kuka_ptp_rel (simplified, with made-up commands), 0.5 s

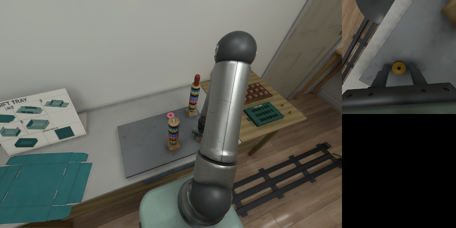R joints 31 43 0 134 -3 4 19, 337 -176 37, 0 0 -100, 73 69 0, 47. Torso joints 583. Base. Head -19 52. Camera 4 125 818, 58 -20 -79, -33 -94 0

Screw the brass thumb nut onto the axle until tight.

PTP_REL {A1 -0.07, A2 -1.95, A3 0.09, A4 0.68, A5 0.12, A6 1.29, A7 0.03}
GRIP(18.1)
